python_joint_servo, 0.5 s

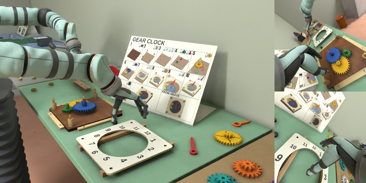R joints 53 80 -60 91 81 -46 43, 557 -414 92, 1 1 -100, 100 4 1, 81, tips 12 -10 103, 20 89 104, 5 90 105. L joints 84 39 -78 102 89 -50 28, 455 -53 134, 0 -5 -100, -35 93 -5, 22, tips 12 -15 105, 13 -63 105, 5 -37 61. Torso joints 264. Base. Camera 353 -1130 461, 29 89 -36, 95 -32 -2
right.servo_j([0.924, 1.402, -1.044, 1.584, 1.422, -0.811, 0.747])
right.gripper.move(0.081)
right.move_thumb(0.012, -0.010, 0.103)
right.move_index(0.020, 0.089, 0.104)
right.move_middle(0.005, 0.090, 0.105)
left.servo_j([1.464, 0.686, -1.363, 1.774, 1.552, -0.878, 0.484])
left.gripper.move(0.022)
left.move_thumb(0.012, -0.015, 0.105)
left.move_index(0.013, -0.063, 0.105)
left.move_middle(0.005, -0.037, 0.061)
torso.move(0.264)
base.move(0.000, 0.000, 0.000)

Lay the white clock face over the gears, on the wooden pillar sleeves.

right.servo_j([0.966, 1.252, -1.059, 1.338, 1.260, -0.929, 1.088])
right.move_middle(0.006, 0.090, 0.105)
left.servo_j([1.462, 0.945, -1.357, 1.967, 1.566, -0.929, 0.577])
left.move_thumb(0.013, -0.015, 0.105)
left.move_middle(0.005, -0.036, 0.062)
